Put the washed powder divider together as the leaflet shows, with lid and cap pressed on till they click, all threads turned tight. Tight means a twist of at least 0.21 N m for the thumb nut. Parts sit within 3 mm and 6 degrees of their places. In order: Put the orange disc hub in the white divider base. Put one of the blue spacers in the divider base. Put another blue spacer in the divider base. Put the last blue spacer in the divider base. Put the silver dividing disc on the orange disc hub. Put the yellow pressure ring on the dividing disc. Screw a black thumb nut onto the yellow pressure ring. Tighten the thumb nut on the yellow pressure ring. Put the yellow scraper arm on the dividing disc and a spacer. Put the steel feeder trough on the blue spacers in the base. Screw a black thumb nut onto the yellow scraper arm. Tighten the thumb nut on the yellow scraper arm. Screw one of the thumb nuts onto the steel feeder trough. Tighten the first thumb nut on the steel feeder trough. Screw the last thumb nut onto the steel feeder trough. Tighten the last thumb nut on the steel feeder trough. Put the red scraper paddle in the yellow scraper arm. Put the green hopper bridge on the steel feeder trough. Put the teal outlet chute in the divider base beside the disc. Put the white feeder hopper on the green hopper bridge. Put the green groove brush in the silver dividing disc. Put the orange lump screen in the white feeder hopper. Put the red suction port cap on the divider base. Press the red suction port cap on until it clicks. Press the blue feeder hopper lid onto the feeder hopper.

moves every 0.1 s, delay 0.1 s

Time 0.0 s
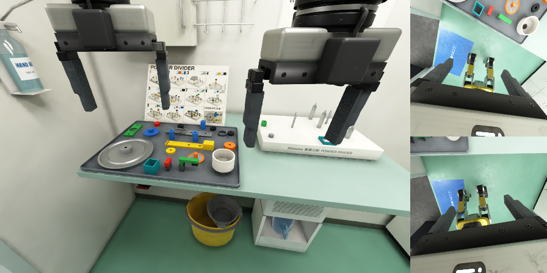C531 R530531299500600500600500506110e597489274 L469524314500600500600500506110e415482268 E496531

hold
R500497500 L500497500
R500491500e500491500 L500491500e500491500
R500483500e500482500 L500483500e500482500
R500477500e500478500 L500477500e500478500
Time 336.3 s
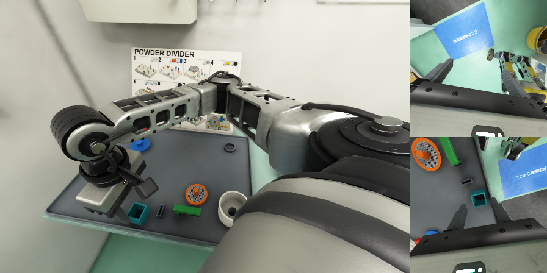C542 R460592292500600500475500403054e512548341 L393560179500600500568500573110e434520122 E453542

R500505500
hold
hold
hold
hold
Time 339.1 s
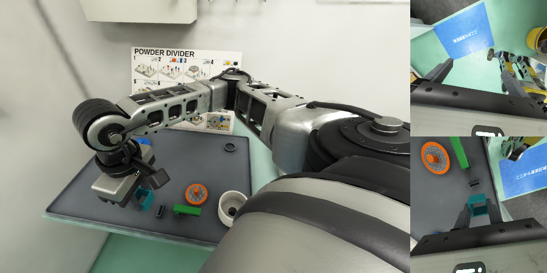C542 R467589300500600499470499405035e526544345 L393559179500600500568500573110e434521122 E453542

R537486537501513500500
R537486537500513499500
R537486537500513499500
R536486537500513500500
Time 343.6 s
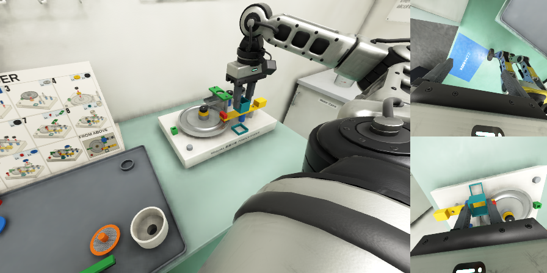C542 R530568362500600500414500449035e589529325 L393559179500600500568500573110e434520122 E453542

R501492500
hold
R502503500500499500500
R503513500
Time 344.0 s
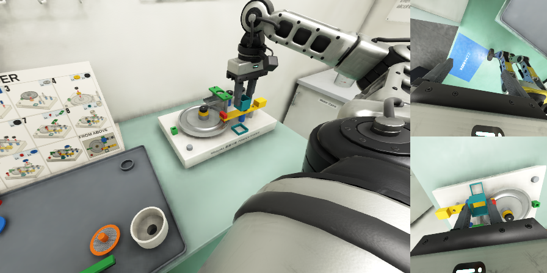C542 R530566362500600500414500449035e589529325 L393559179500600500568500573110e434520122 E453542

R504523499
R502529499
R501530500
R500526500
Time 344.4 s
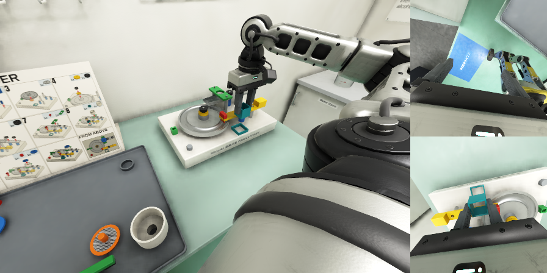C542 R531576362500600500415500448035e591528323 L393559179500600500568500573110e434521122 E453542

R500519500
R500512500
R500508500
R500504500
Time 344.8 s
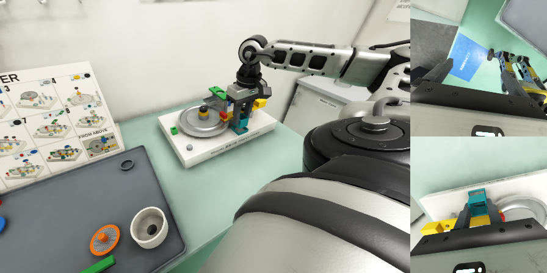C542 R531584362500600500415500448035e591528323 L393559179500600500568500573110e434521122 E453542

hold
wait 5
R500501500
R501502500500501500500
hold
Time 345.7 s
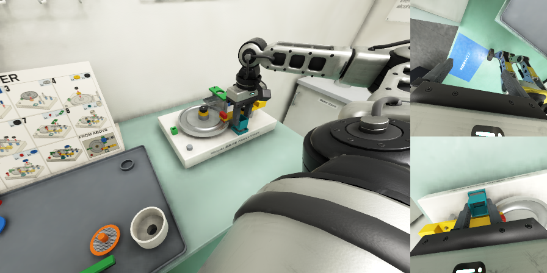C542 R531585362500600500415500448035e591528322 L393559179500600500568500573110e434521122 E453542

R501501500
hold
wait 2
R500501500
R500502499
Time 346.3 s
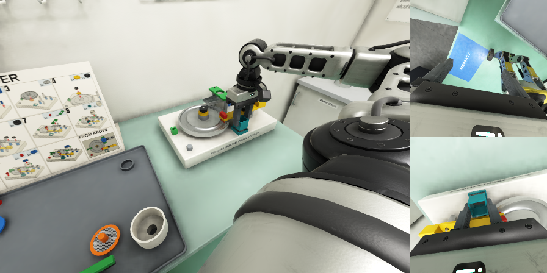C542 R532585362500600500414500449035e591528322 L393559179500600500568500573110e434520122 E453542

R500503499
R500502500
R500502500
R500503500
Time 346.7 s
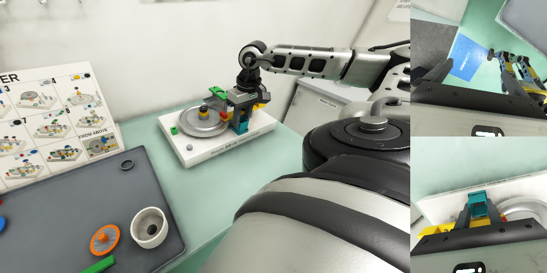C542 R531586362500600500414500449035e591528322 L393559179500600500568500573110e434520122 E453542

R500504500
R500505500
R500505500
R500504500
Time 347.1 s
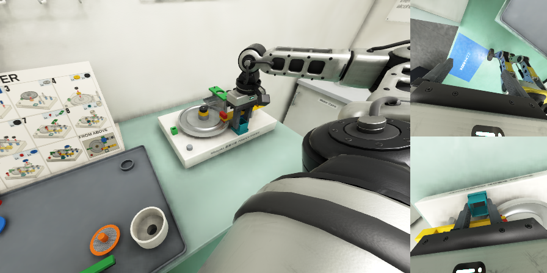C542 R532588362500600500414500449035e591528322 L393559179500600500568500573110e434521122 E453542

R500503500
R500503500
hold
R500501500
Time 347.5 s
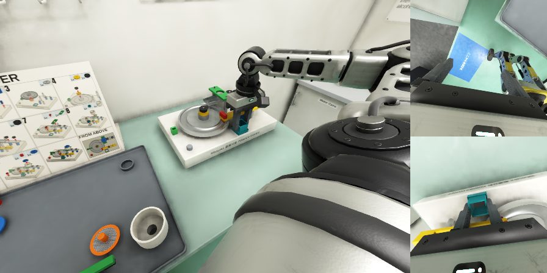C542 R532589362500600500414500449035e591528322 L393559179500600500568500573110e434521122 E453542

hold
hold
R500501500500500500510
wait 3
R499495500
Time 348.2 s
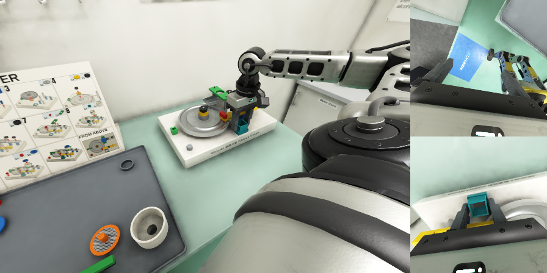C542 R532589362500600500414500449045e591528322 L393559179500600500568500573110e434521122 E453542

R499486500
R497477499
R492470497
R484470493500500500540
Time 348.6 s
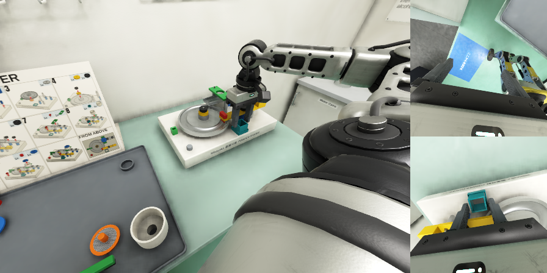C542 R531584362500600500414500449045e591528322 L393559179500600500568500573110e434520122 E453542

R476476489500500500540
R469485483500500500540
R462491476499500500510
R459497470
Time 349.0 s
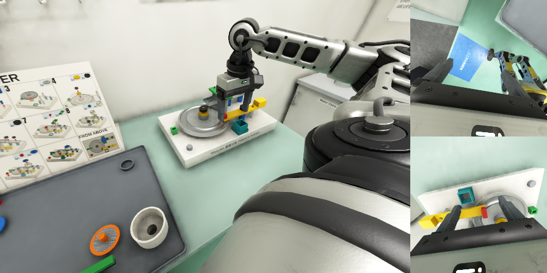C542 R519573356500600500414500449088e583531330 L393559179500600500568500573110e434521122 E453542

R459502465
R463505462e471507519
R466506459500499500500e471505517
R469506457
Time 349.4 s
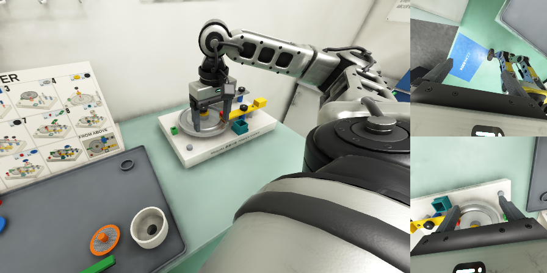C542 R502574340500600500414500449088e570535339 L393559179500600500568500573110e434521122 E453542

R471506455
R473506454
R475506453
R477506452
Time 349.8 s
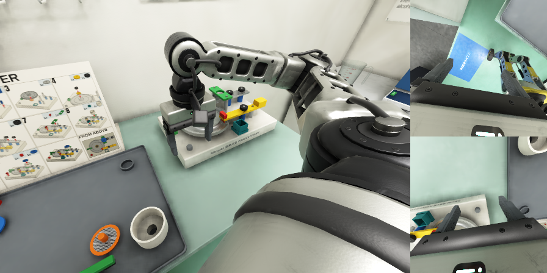C542 R489576320500600500415501448088e552539345 L393559179500600500568500573110e434521122 E453542

R477506452
R477506452499499501500e448497503
R477506453e444493497
R479506457500500500500
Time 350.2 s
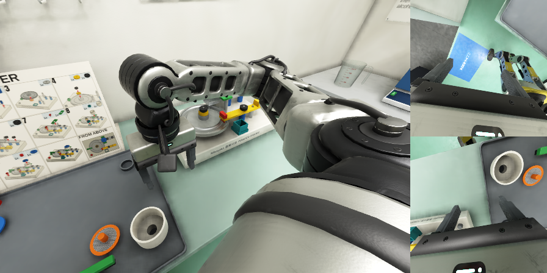C542 R479579299500600500415500447088e528539346 L393560179500600500568500573110e434520122 E453542

R481506463
R485508472e466494492
R490512482e481494495
R495512491e492501498
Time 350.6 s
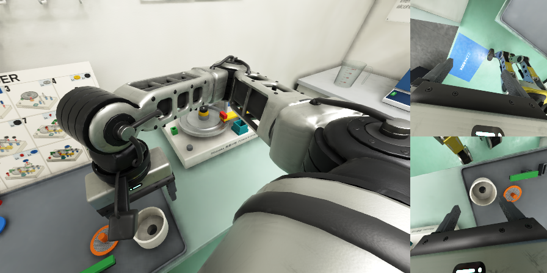C542 R472582285500600500415500447088e514539343 L393560179500600500568500573110e434520122 E453542

R498510496e498504500
R499506499
hold
R500501500
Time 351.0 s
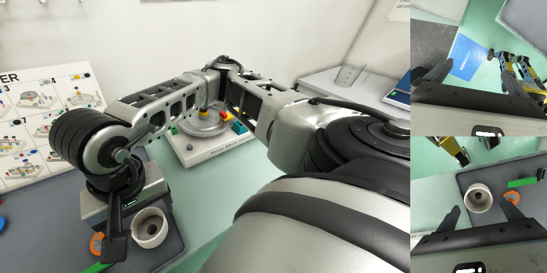C542 R471586283500600500415500447088e511539342 L393559179500600500568500573110e434520122 E453542

hold
hold
hold
R501504500
R501509500500499500500
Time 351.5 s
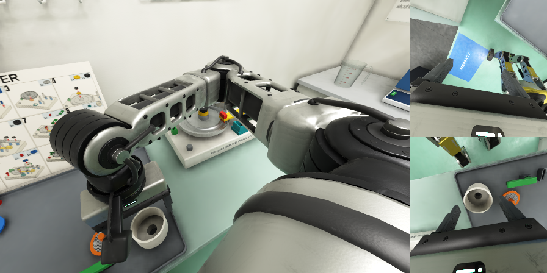C542 R471587283500600500415500447088e511540342 L393559179500600500568500573110e434521122 E453542

R501513500
R500515500
R500514500
R500511500
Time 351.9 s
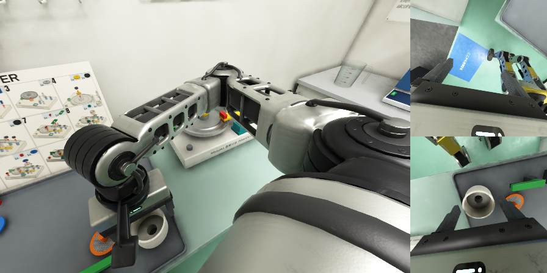C542 R471593283500600500416500446088e512543342 L393559179500600500568500573110e434521122 E453542

R500508500
R500505500
hold
hold
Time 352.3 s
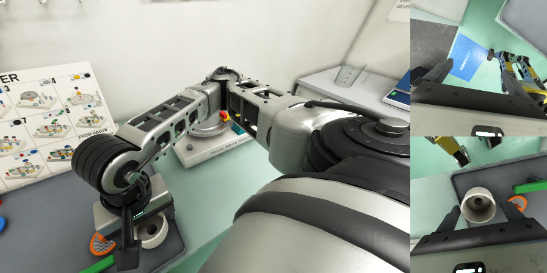C542 R471595283500600500416500446088e512544342 L393559179500600500568500573110e434521122 E453542

R500500500500500500468
hold
hold
hold
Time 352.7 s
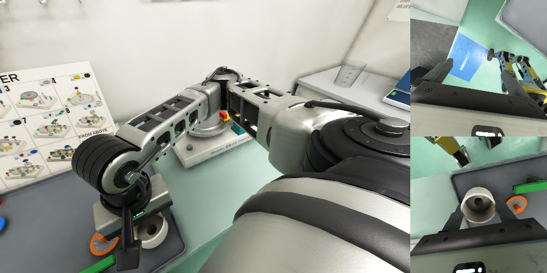C542 R471595283500600500416500446068e512544342 L393559179500600500568500573110e434521122 E453542

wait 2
R500491500
R501482501
R502478505
R504477511
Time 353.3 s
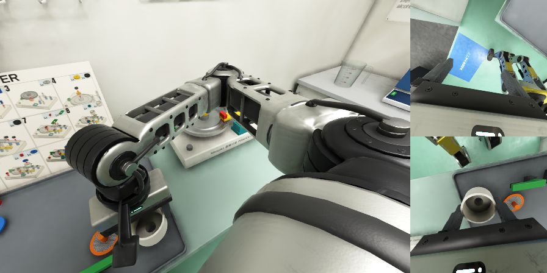C542 R471589284500600500416500446068e513541343 L393559179500600500568500573110e434521122 E453542

R508480521
R512483532
R515485541
R517485545
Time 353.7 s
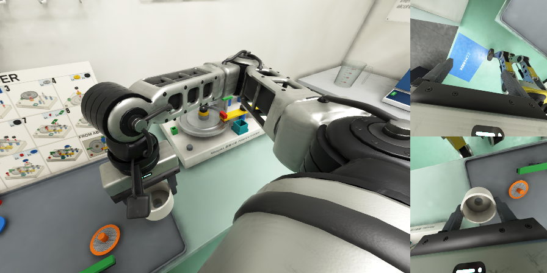C542 R476581297500600500416500446068e528536346 L393559179500600500568500573110e434521122 E453542

R518485546
R518484547
R518484547
R517484547
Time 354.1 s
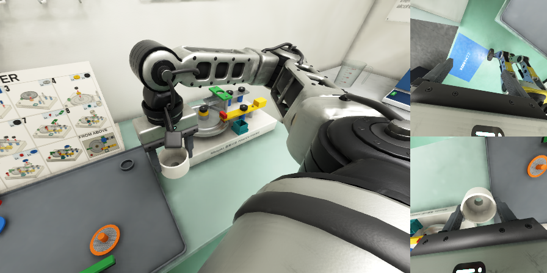C542 R484574317500600500416499446068e549534346 L393559179500600500568500573110e434521122 E453542

R518484547
R518485547
R518485547
R517484547
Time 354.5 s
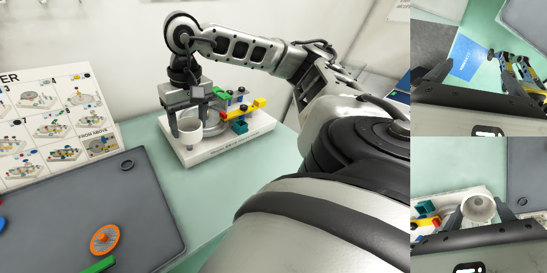C542 R492567338500600500416500446068e561532342 L393559179500600500568500573110e434521122 E453542

R517484546e511495495
R518485547e509494496
R518486547
R518488547500501500500
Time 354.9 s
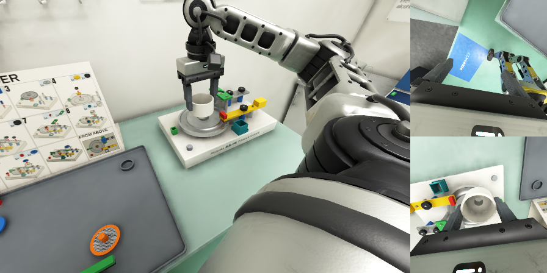C542 R500561359500600499416499447068e566530341 L393560179500600500568500573110e434521122 E453542

R518491548
R518494549
R517496549
R517496548
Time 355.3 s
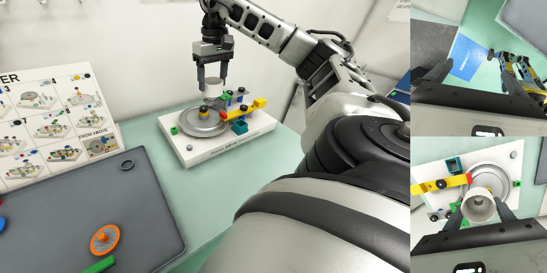C542 R509558380500600499415499447068e563530342 L393560179500600500568500573110e434521122 E453542

R516497545
R514498539
R510502530
R506506521
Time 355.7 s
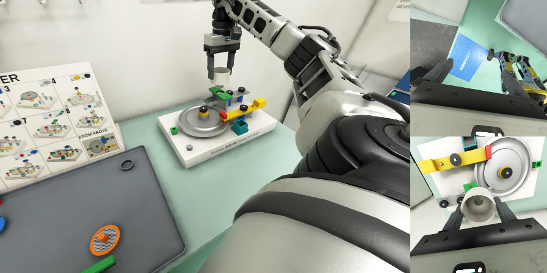C542 R515557397500600499415499447068e557528344 L393560179500600500568500573110e434521122 E453542

R503512513
R502516506
R501514502
R500508501
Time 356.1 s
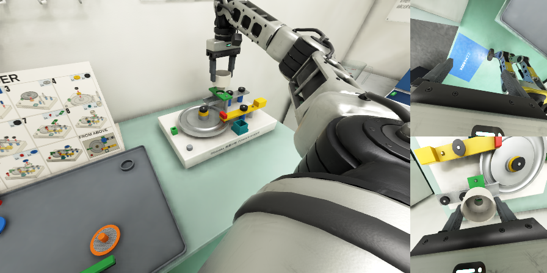C542 R516563400500600499415500447068e556530344 L393560179500600500568500573110e434520122 E453542

R499504500
R499501500
hold
hold
hold
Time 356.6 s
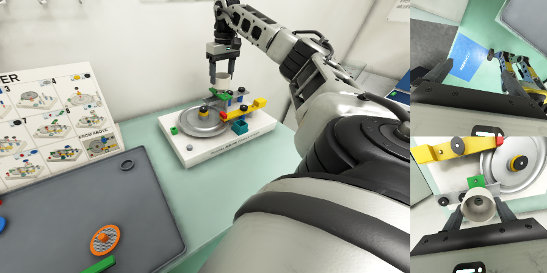C542 R516564400500600500415500447068e556530344 L393560179500600500568500573110e434521122 E453542

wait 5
R499502500
hold
R499501499
hold
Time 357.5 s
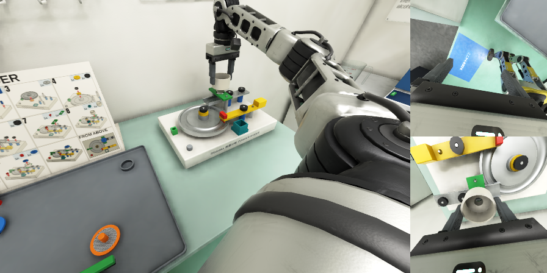C542 R516564400500600500415500447068e556530344 L393560179500600500568500573110e434520122 E453542

R500500500
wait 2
R500502500
R500503500
R501503500
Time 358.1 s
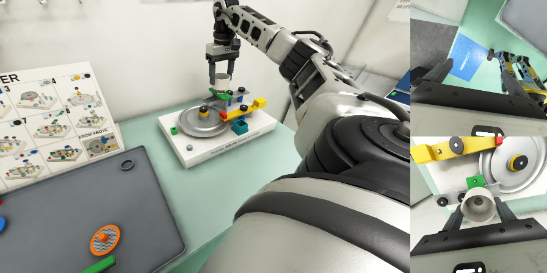C542 R516565400500600500415500447068e556530344 L393560179500600500568500573110e434521122 E453542

R500503500
R500504500
R500505500
R500505500
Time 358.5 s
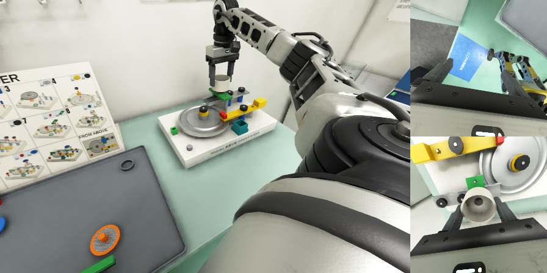C542 R516567400500600500415500447068e557531344 L393560179500600500568500573110e434521122 E453542

R500505500
R500505500
R500505500
R500506500
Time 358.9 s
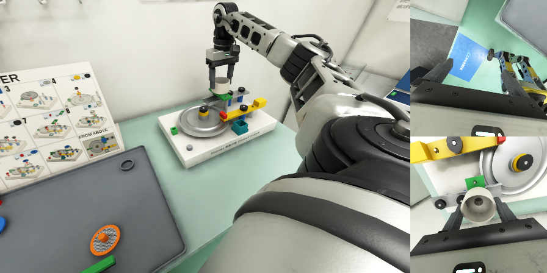C542 R516569400500600500415500447068e557532344 L393560179500600500568500573110e434521122 E453542

R500505500
R500503500
hold
R500501500
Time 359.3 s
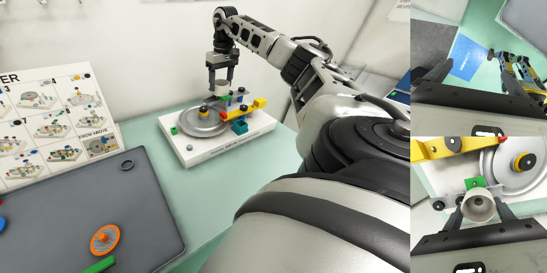C542 R516571400500600500415500447068e557532344 L393560179500600500568500573110e434520122 E453542

hold
hold
R500501500500500500511
hold
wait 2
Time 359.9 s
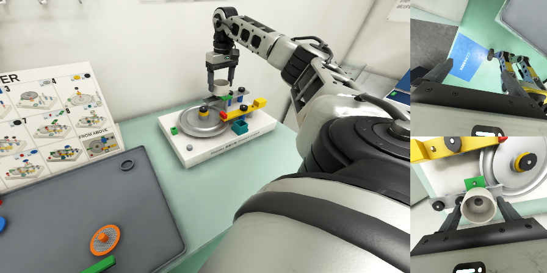C542 R516571400500600500415500447079e557532344 L393560179500600500568500573110e434520122 E453542

R500495500
R500486500
R499478499
R498474497
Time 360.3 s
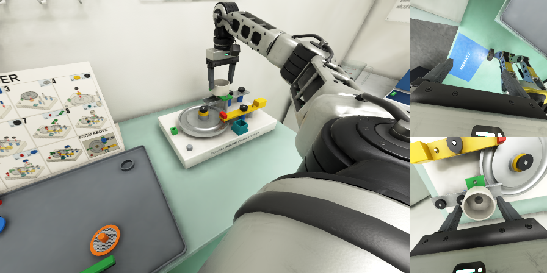C542 R516566400500600500415500447079e556531344 L393560179500600500568500573110e434521122 E453542

R495477490500499499460
R491485482500498499460
R486491471500494500467e512497496
R481495461499489500500
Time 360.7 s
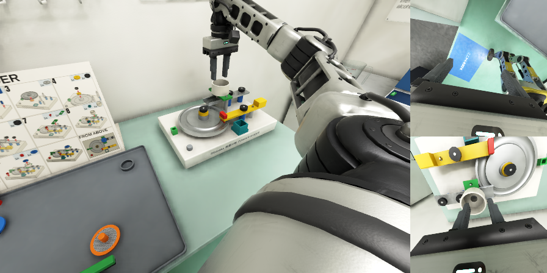C542 R512558392500600500418500443032e558529343 L393560179500600500568500573110e434520122 E453542

R478498454499486500500
R476502452499484500500
R476505452500483500500
R476508451500483500500
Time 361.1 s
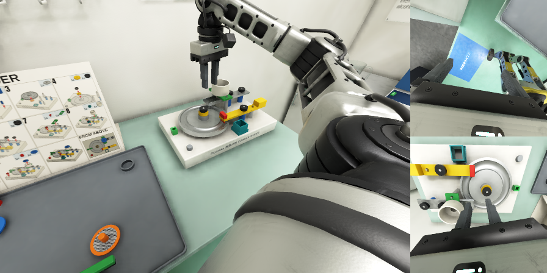C542 R503558375501600500430501428032e561529342 L393560179500600500568500573110e434520122 E453542

R476510451499483500500
R476511452499483501500
R476511452499484501500
R476511451499484500500
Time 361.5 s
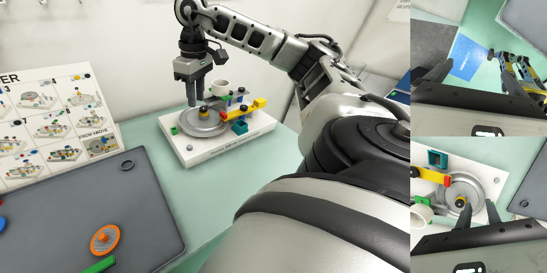C542 R491563351500600501453501412032e559531343 L393560179500600500568500573110e434520122 E453542

R476511451499483500500e479500505
R476510452499483500500e477499505
R476510453499483500500
R477510452499483500500
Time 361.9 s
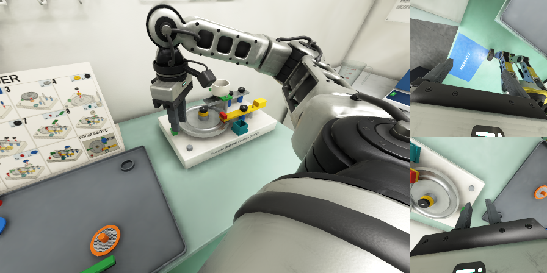C542 R481567330501600500477500403032e548532346 L393560179500600500568500573110e434520122 E453542

R477510452499484500500
R477511452499484500500
R476511453500484500500
R476510453500484501500
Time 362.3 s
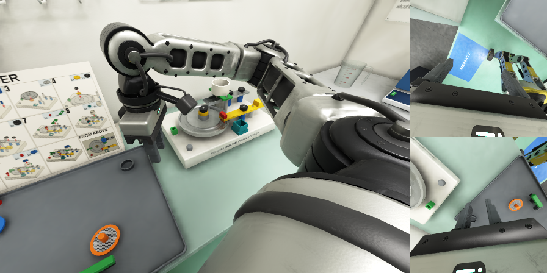C542 R471572309501600500502500400032e529533346 L393559179500600500568500573110e434521122 E453542

R477510452499483501500
R477510452499483500500
R476510453500484500500
R476510453500484500500e451500479
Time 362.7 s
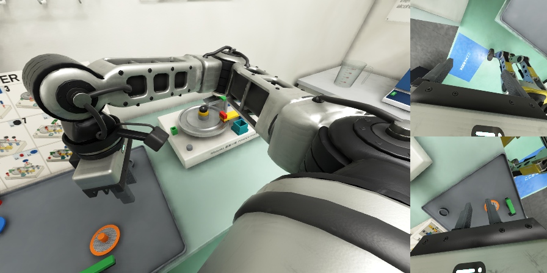C542 R460577288501600500527500404032e507536341 L393559179500600500568500573110e434520122 E453542

R477509453499484501500 Le500500500
R478509455499486501500
R481510461500490500500
R486512470500494500500
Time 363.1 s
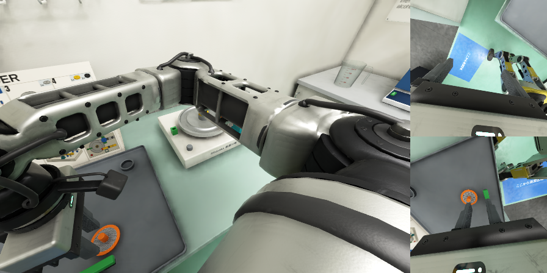C542 R451581269501600500546500411032e488535329 L393559179500600500568500573110e434520122 E453542

R490514481
R496517491
R498516496
R499512499
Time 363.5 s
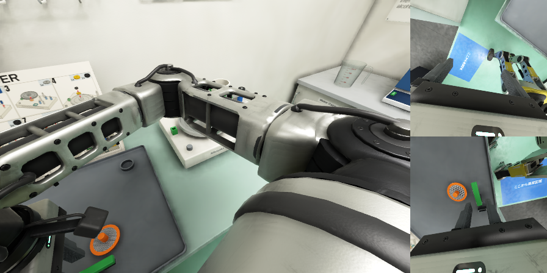C542 R448587263501600500548500412032e484538325 L393559179500600500568500573110e434520122 E453542

R500507500
R501502500500499500500
R500500500
hold
